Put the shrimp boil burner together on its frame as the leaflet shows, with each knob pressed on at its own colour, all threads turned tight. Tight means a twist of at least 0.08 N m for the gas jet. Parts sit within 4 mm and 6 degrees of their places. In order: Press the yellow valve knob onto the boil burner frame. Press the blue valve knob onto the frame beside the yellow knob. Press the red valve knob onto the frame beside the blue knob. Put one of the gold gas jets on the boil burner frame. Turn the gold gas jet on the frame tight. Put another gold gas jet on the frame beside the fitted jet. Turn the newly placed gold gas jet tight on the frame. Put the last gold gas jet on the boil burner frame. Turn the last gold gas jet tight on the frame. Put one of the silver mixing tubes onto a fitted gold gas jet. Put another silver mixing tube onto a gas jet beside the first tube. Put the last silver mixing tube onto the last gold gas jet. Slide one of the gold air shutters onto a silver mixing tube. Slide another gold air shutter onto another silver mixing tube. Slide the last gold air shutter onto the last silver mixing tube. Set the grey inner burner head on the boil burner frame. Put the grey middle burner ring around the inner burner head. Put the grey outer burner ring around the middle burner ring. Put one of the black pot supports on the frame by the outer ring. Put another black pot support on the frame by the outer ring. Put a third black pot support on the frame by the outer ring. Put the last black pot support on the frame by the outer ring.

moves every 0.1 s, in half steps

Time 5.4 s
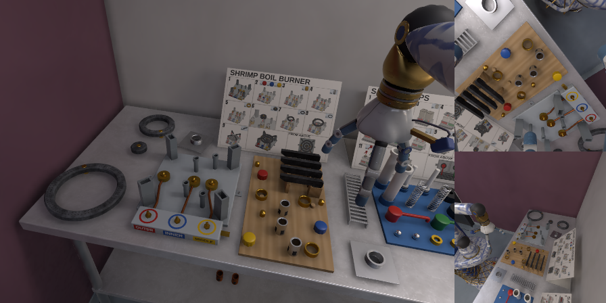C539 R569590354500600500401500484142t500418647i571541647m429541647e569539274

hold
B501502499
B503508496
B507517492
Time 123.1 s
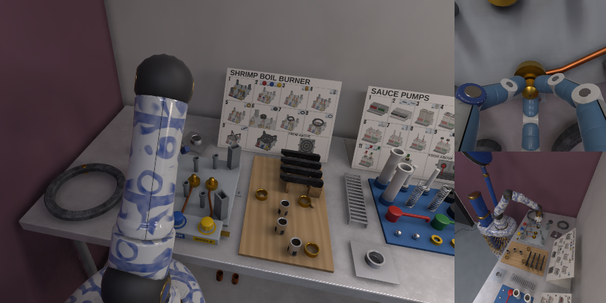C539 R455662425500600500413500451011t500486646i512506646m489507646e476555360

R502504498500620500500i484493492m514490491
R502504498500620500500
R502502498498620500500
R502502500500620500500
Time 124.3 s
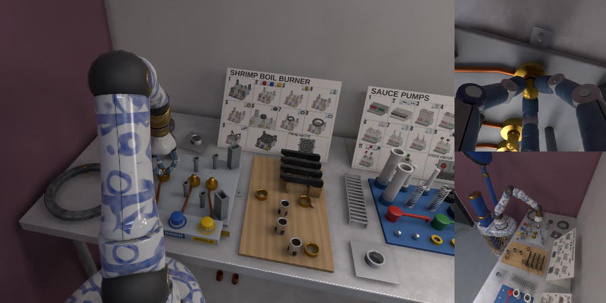C539 R456663425500600500552500585011t500487646i512507646m488507646e460554358

R502504500502622500500
R502504498502620500500
R500502500500620500500
R500502500500620500500
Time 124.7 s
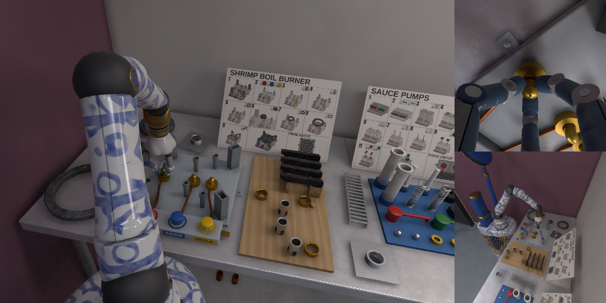C539 R456663425500600501597500525011t500486646i512507646m489507646e454554358

R500502500500620500500
R502502500500620500500
R502500500500622500500
R500498500500622500500e459512496
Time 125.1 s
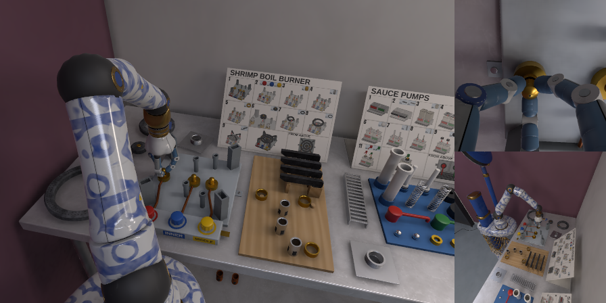C539 R456663425500600500574500433011t500486646i512507646m488506646e448555357

R500496500500620500500m515492491
R500496500500610498500
R502496500500570498500
R502496500500526500500
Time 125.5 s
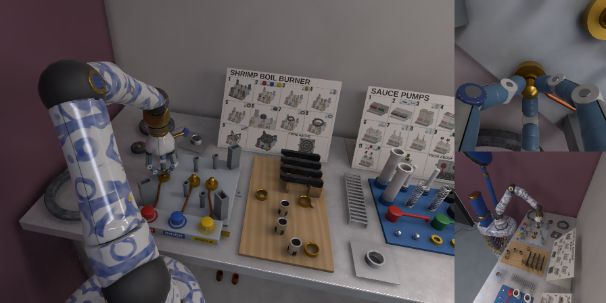C539 R455662425500600500509500400011t500486646i512507646m488507646e441558357

hold
hold
R500500500500500500500
hold
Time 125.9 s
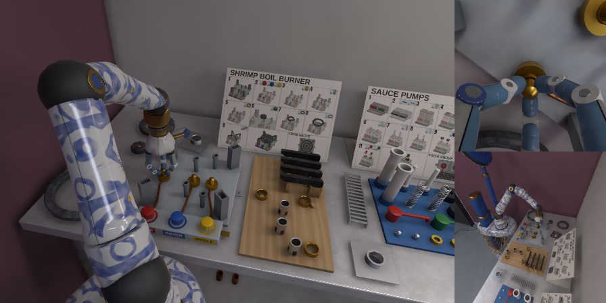C539 R455663425500600500506500400011t500486646i512507646m488507646e441558357

hold
hold
R500500500500500500500
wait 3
R502498500500494500500t500508496i489494494m511494494
R502494500500484500500t500502499i497498499m503498499
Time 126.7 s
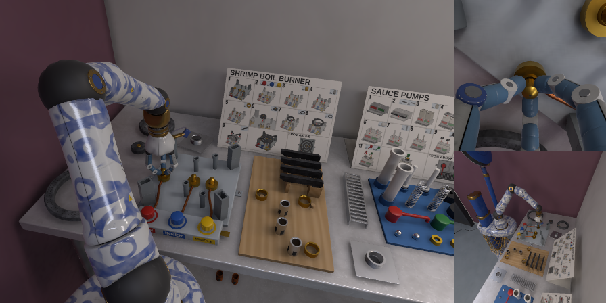C539 R455662425500600500510500400012t500486646i512507646m488507646e441558357

R500492498500458500500t500499500i501500500m499500500
R500488498500430500500t500499500i501500500m499501500
R500486500500406500500t500499499i502501499m499501499
R500486500500390500500t500498499i502501499m498502499
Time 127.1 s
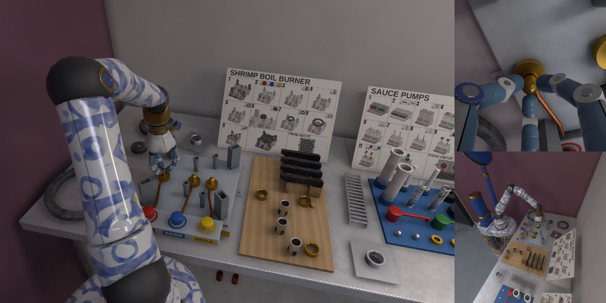C539 R455660425500600500561500421016t500484646i514508646m486507646e445556356

R500490500500384500500t500496500i504502500m496503500
R500496500500382500500
R500500500500382500500m497502501
R500500500500382500500i502501500
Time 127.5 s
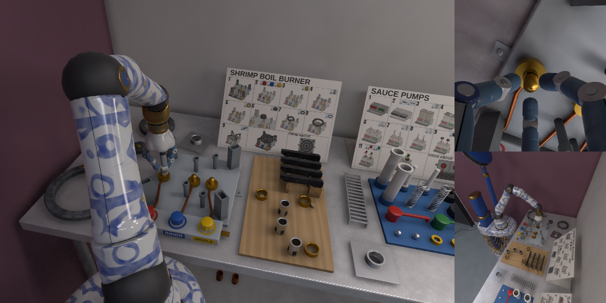C539 R455659425500600500600500496024t500480647i517510646m483510646e452554356

R500500500500382500500t500499500i501501500
R500500500500384500500
R500500500498382500500
R500500500498382500500
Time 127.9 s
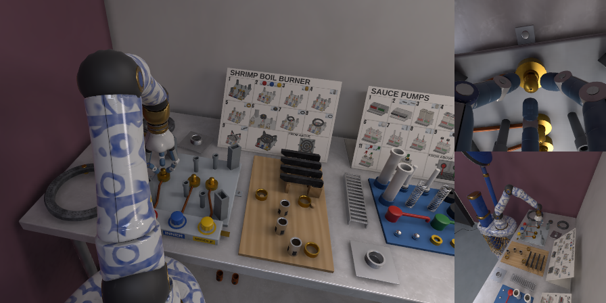C539 R455660425500600500575500567025t500479647i518510646m482510647e457553356

R500500500500384500500
R502498500500382500500
R500498500500382500500
R500500500500382500500
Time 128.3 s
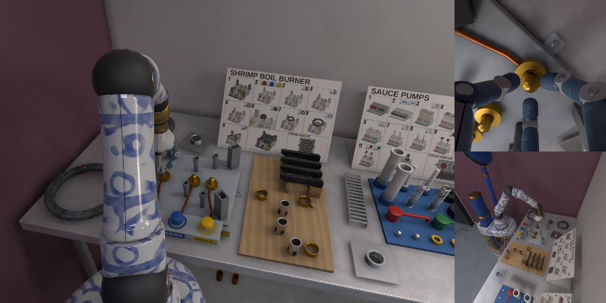C539 R455659425500600500486500599025t500479647i518511646m482510647e463552357

R500500500498382500500
R500500500498382500500
R500500500500382500500
R500500500500384500500
